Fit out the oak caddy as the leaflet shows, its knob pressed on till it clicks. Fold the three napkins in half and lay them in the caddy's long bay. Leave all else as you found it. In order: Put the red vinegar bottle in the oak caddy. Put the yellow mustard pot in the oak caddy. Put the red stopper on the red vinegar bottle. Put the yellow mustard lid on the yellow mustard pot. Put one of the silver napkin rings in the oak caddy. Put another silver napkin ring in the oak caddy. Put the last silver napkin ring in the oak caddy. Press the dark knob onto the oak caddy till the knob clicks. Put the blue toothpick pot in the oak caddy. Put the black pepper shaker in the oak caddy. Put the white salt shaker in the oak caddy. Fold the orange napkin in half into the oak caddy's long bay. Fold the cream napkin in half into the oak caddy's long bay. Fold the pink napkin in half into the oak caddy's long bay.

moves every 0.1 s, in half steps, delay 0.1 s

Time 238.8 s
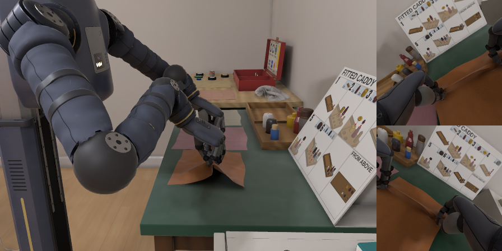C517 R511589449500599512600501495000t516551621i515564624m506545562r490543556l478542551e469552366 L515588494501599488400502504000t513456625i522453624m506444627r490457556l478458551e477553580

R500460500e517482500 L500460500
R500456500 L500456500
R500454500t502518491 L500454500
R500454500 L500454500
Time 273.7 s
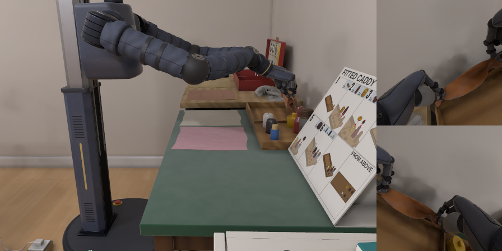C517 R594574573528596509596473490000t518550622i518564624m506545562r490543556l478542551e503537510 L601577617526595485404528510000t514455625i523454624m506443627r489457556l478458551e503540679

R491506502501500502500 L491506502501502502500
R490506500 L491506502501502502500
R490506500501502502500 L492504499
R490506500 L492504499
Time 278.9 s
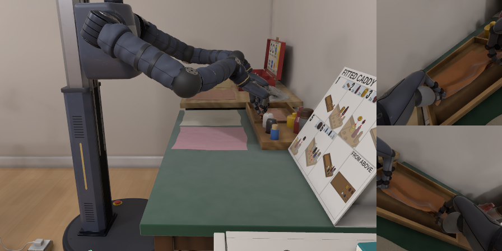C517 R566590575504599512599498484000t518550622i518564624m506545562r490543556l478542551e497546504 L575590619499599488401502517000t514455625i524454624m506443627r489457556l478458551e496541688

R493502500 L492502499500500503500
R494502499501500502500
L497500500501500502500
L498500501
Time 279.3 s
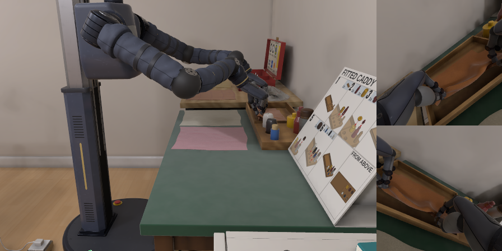C517 R565590575502599512599500484000t518550622i518564624m506545562r490543556l478542551e496547504 L574590619498599488401500517000t514455625i524454624m506443627r489457556l478458551e495541688

hold
L500500500
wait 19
R501498502 L500500500500498500500
R504500502500498500500 L498500501500496500500
R508500501500494500500 L497500502500494500500
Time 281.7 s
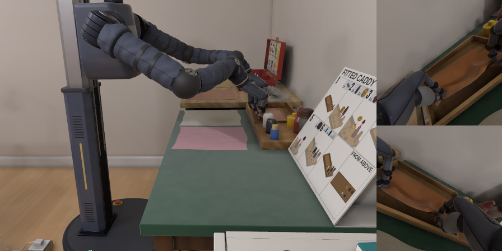C517 R565590575502599512599500484000t518550622i518564624m506545562r490543556l478542551e496547504 L574590619498599488401500516000t514455625i524454624m506443627r489457556l478458551e495541688

R510500500500492500500 L498500504500492500500
R513500500500490500500 L498500504500490500500
R515500504500488500500 L496500505500488500500
R516500505500488500500 L496502505500488500500
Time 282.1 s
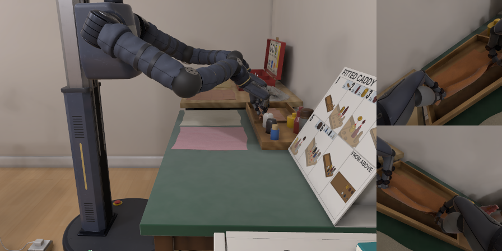C517 R567591575501599512599500489000t518550622i518564624m506545562r490543556l478542551e497546504 L574590619499599488401500511000t514455625i524454624m506443627r489457556l478458551e495542688

R515502504500488500500 L496502505500488500500
R515502504502488499500 L496500505500488500500
R517500502502488499500 L497498502500488500500
R514500502500488500500 L498500504500488500500
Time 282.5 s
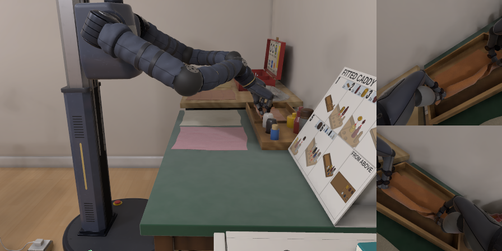C517 R570591576500599512600500499000t518550622i518564624m506545562r490543556l478542551e498545505 L573590621500599488400500502000t514455625i523454624m506443627r489457556l478458551e494543688

R511500502500490500500 L498500504500490500500e503496500
R508500501
R504500502500496500500 L498500501500496500500
R501500502
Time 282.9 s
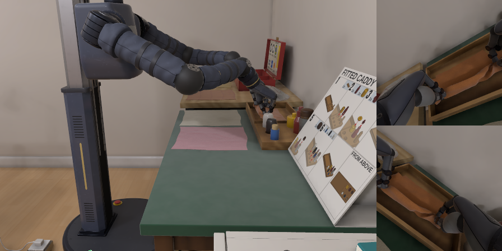C517 R573591577499599512600500505000t519550622i518564624m506545562r490543556l478542551e498544505 L573590621501599488400500495000t514455625i523454624m506443627r489457556l478458551e495543688

hold
hold
hold
hold
R500500500
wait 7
R497500500
R496500498500502500500 L500500500500502500500
R493498498500506500500 L500498497500506500500
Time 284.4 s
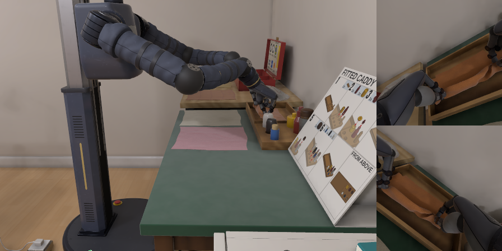C517 R573591577499599512600500507000t519550622i518564624m506545562r490543556l478542551e498544505 L572591621501599488400500494000t514455625i523454624m506443627r489457556l478458551e495543688

R490498497500508500500e499496496 L500498497500508500500
R488498497500508500500 L500498497500508500500
R486498495500510500500 L501500494500510500500
R482498496500512500500 L501500492500512500500
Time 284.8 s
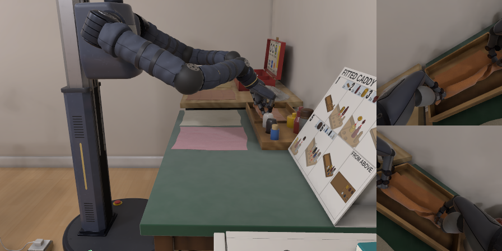C517 R571591576500599512600500502000t519550622i518564624m506545562r490543556l478542551e498544504 L572590621500599488400500499000t514455625i523454624m506443627r489457556l478458551e495542688

R481498494500512500500 L502498493500512500500
R484498495500512500500 L501498494500512500500
R484498495500512500500 L501498494500510500500
R485498496500510500500 L501500494500508500500
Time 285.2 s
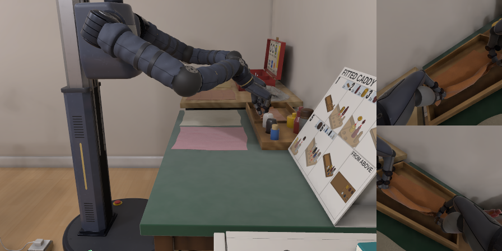C517 R568590575501599513600500493000t518550622i518564624m506545562r490543556l478542551e497545503 L573590619499599488400500508000t514455625i523454624m506443627r489457556l478458551e495542688

R489498498498506501500 L501498494500508500500
R493498498498504501500 L500498497500506500500
hold
R497500500500502500500 L500500500500502500500
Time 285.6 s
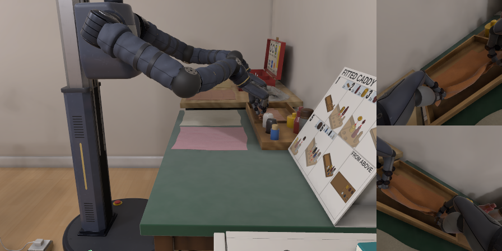C517 R565590574502599512599500487000t518550622i518564624m506545562r490543556l478542551e496546503 L573590618498599488401500513000t514455625i524454624m506443627r489457556l478458551e495541688

hold
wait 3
Rt500516491i501480493m500499501
Rt498501498i499489497m500499505r500498503l501498502
Rt497481502i498502500m500499506r500498507l501498506
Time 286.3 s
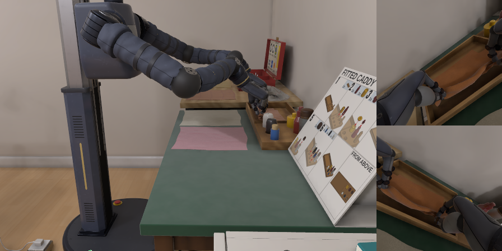C517 R565590574502599512599500486000t518550622i517564624m506545563r490543556l478542551e496546503 L573590618498599488401500514000t514455625i524454624m506443627r489457556l478458551e495541688

Rt498474502i499508501m500499506r500498508
Rt498474502i499511502
Rt499485501i499507501m500500502r500499503l500500502
R500500500i500502501m500500502r500500502l500500502
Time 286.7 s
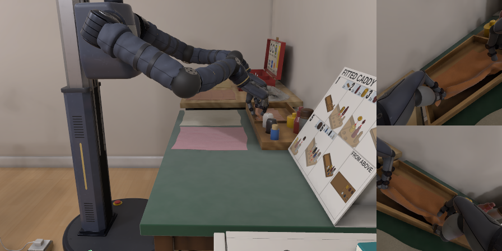C517 R565590574502599512599500486014t515527624i515569625m506544570r490541564l479540557e496546503 L573590618498599488401500514000t514455625i524454624m506443627r489457556l478458551e495541688

Rt500500501m500500502r500500502
Rt500501500i500499500m500500502r500500501
R502498499m500500502l500499501
R503496500m500500502
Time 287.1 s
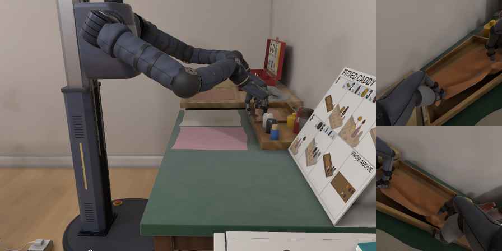C517 R565590574502599512599500486020t515522625i515572626m506543572r490541566l479540559e496546503 L573590618498599488401500514000t514455625i524454624m506443627r489457556l478458551e495541688

R504494499m500500502
R504492499
R505492496
R505492496
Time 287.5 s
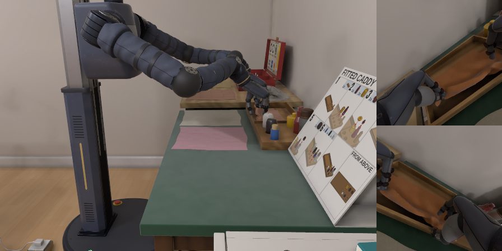C517 R566589574502599512599500486019t515523624i515571625m506543574r490540566l478539559e497545503 L573590618498599488401500514000t514455625i524454624m506443627r489457556l478458551e495541688

R505492496
R505492496
R503494498
R503494498
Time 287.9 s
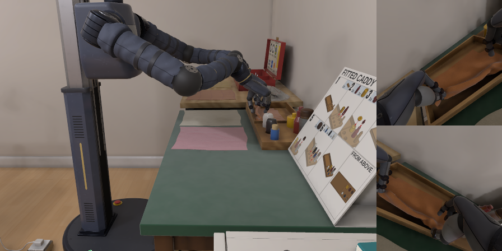C517 R567587574502599512599500486019t515523624i515571625m506543574r490540566l478539560e497545503 L573590618498599488401500514000t514455625i524454624m506443627r489457556l478458551e495541688

hold
R502496499
R502498499
hold
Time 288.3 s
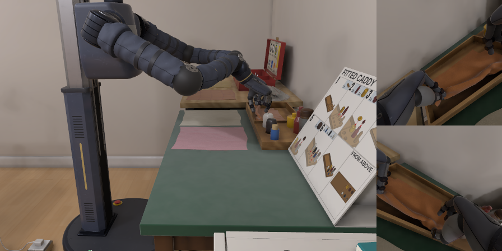C517 R567586573502599512599500486019t515523624i515571625m506543574r490540566l478539560e497544503 L573590618498599488401500514000t514455625i524454624m506443627r489457556l478458551e495541688

hold
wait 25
R502500499i500499500
R503500498t501507499i501492499m500500499r500500499l501500499
R508500494497498500500t500502500i500498500m500500501r500499500l501500500
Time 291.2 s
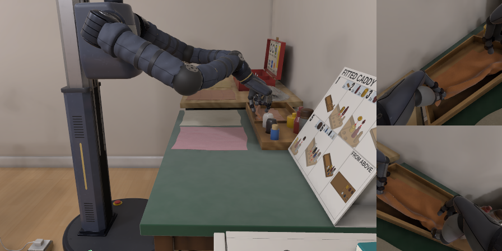C517 R568586573502599512599500486019t515523624i515571625m506543574r490540566l478539559e497544503 L573590618498599488401500514000t514455625i524454624m506443627r489457556l478458551e495541688

R511502492496498501500t501508499i501492498m500500499r500500499l500500499
R514504489494498502500t500498501i499502501m500500501r500500501l500500501
R516504488492498503500
R519504486491498502500i499504501
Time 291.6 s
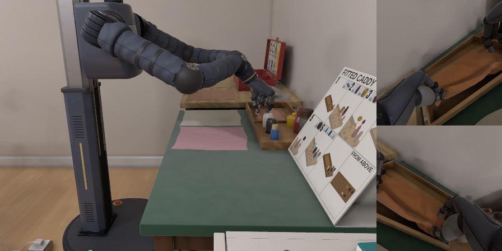C517 R571587571501600508599500488012t515527624i516566625m506543574r490540566l479539559e498543504 L573590618498599488401500514000t514455625i524454624m506443627r489457556l478458551e495541688

R519506486491496502500
R519506486491496502500
R519506486492498503500r500500499
R518510487492498503500
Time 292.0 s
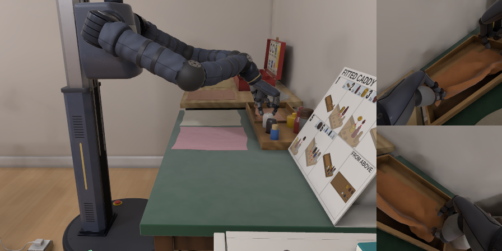C517 R575588568499600502599501490016t515525625i515569626m506543574r490540567l479539560e500541505 L573590618498599488401500514000t514455625i524454624m506443627r489457556l478458551e495541688

R515516486493498500500
R510520490494498499500e504498505
R508520494496498501500e504498505
R505518496e502500506
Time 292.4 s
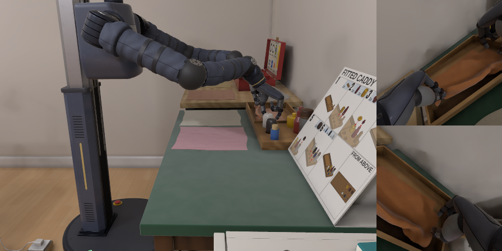C517 R578592565498600497600502491016t515524625i515569626m506543574r490540566l479539560e501541507 L573590618498599488401500514000t514455625i524454624m506443627r489457556l478458551e495541688

R503514498498500501500
R502510499497500500500
R502506499
hold
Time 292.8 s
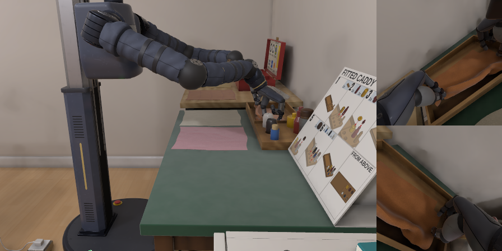C517 R578595565497600495600502492016t515524625i515569626m506543574r490540566l479539560e501541508 L573590618498599488401500514000t514455625i524454624m506443627r489457556l478458551e495541688

hold
R499500498
hold
hold
R500500500
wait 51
R500504500
R500506500
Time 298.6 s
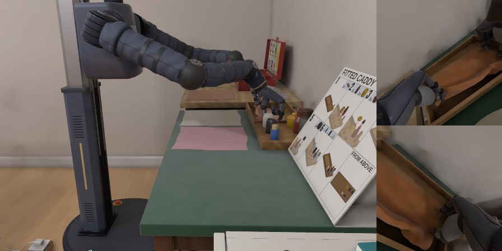C517 R578595564497600495600502492016t515524625i515569626m506543574r490540566l479539560e501541508 L573590618498599488401500514000t514455625i524454624m506443627r489457556l478458551e495541688

R498508501
R498506501
R500504500
R500502500500500497500
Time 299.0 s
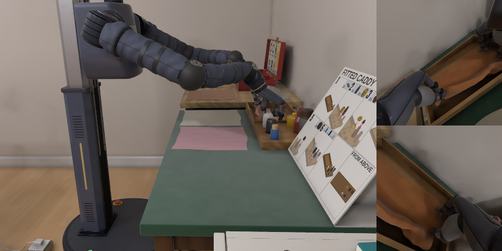C517 R578596565497600495600502492016t515524625i515568626m506543574r490540566l479539560e501541509 L573590618498599488401500514000t514455625i524454624m506443627r489457556l478458551e495541688

R500504500
R500504500500500500500
R500506500i500501500
hold
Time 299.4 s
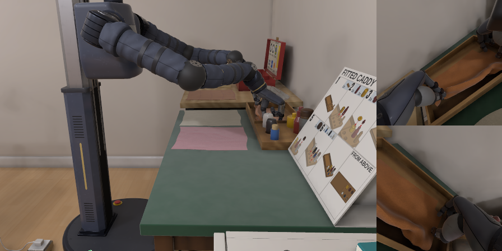C517 R579596565499600495600501492016t515524625i515568625m506543574r490540566l479539560e500542509 L573590618498599488401500514000t514455625i524454624m506443627r489457556l478458551e495541688

hold
Rt500501499
Ri500502500
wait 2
Rt500499500 L500500500
Rt500504500i500496500m500500499l500500499
Rt500510498i501490498m500500497r500500497l501500497
Rt501515497i502486497
Rt501509498i502490498m500500497r500500497l501501497
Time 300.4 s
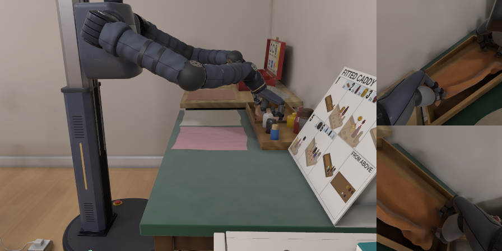C517 R579597565499600495600501492011t515529624i515566625m506543573r490540565l479539559e500542509 L573590618498599488401500514000t514455625i524454624m506443627r489457556l478458551e495541688

Rt500502500i500498500m500500497r500500497l501500497
Rt499497501i499502501m500500497
Rt499496502i499503502m500500497r500500497l500500498
Ri499503501m500500497r500501498
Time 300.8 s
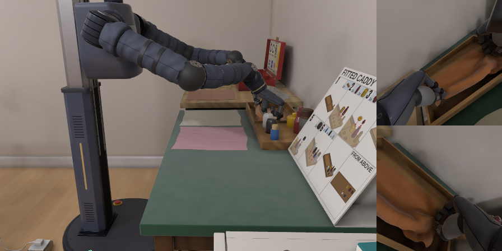C517 R578597565498600495600501492000t516536622i517557623m506543569r490540561l480539555e500542509 L573590618498599488401500514000t514455625i524454624m506443627r489457556l478458551e495541688

R499502498i499504501m500501499r500502499l499501500
Ri499503501m500500501r500501501l500501501
Rm500500503r500500502l500500502
Rt500498501r500500503
Ri500502501m500500503l500500502
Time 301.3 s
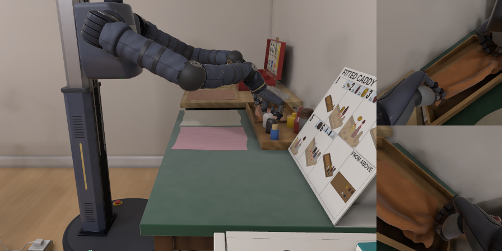C517 R578597565498600495600501492002t515534623i516559624m507543569r490541561l479540555e500542509 L573590618498599488401500514000t514455625i524454624m506443627r489457556l478458551e495541688

Rr500500502
hold
Rm500500501r500499501l501499501
Rm500500501r500499501
hold
Rl500500501
Rm500500501
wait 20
R502506499
R502508499499500498500
R499508498
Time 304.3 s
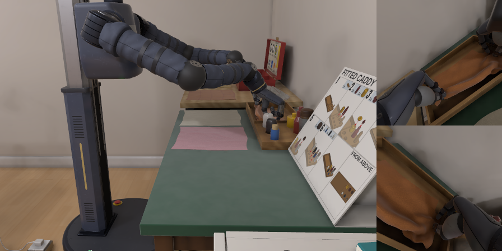C517 R578597565498600495600501492002t515534624i516559624m507543573r491540564l479539558e500542509 L573590618498599488401500514000t514455625i524454624m506443627r489457556l478458551e495541688

R499508498500500497500
hold
hold
hold
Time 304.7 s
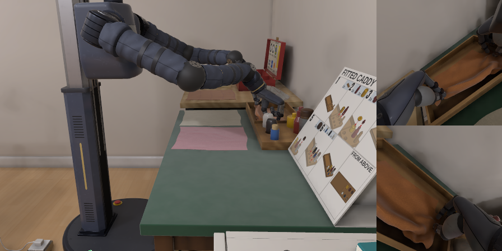C517 R578597565500600495600499492003t515534624i516560625m507543573r491540564l479539558e500542508 L573590618498599488401500514000t514455625i524454624m506443627r489457556l478458551e495541688

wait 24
Rt501501500i500499500
Rt501509497i501491497m500500499l500500499
Rt502518493i503482493m500500497r500501498l500500498
Rt503525490i504476489r500500497l501500497
Ri504481491m500500497
R499508498m500500497r499500497l501501498
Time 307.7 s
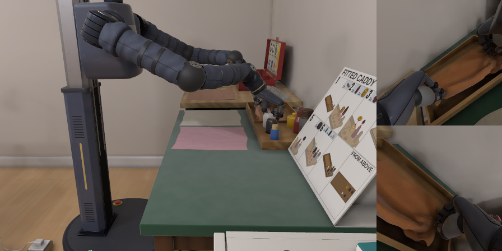C517 R578597565500600495600499492000t515539622i517553623m507543570r491540562l479539557e500542508 L573590618498599488401500514000t514455625i524454624m506443627r489457556l478458551e495541688

R499508498t503521491i503480491m500500497l500501498
Rt504522490i504480490m500500497r500500497l500500498
Ri504479490m500500497r500501497l500500498
Rt503523490m500500497l500501498
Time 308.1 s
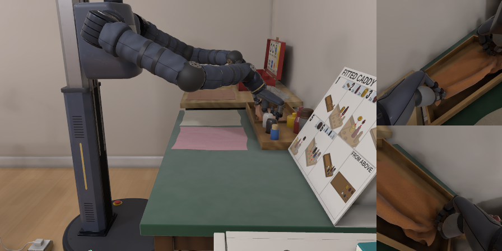C517 R578597565501600495600499492000t515540623i517553623m507544567r490540559l479540554e500542508 L573590618498599488401500514000t514455625i524454624m506443627r489457556l478458551e495541688

hold
Ri504479489m500501498r500501499l500501499
Rt503524489i504478489r500501499l500501499
R500508500
Rr500501499
R499508498
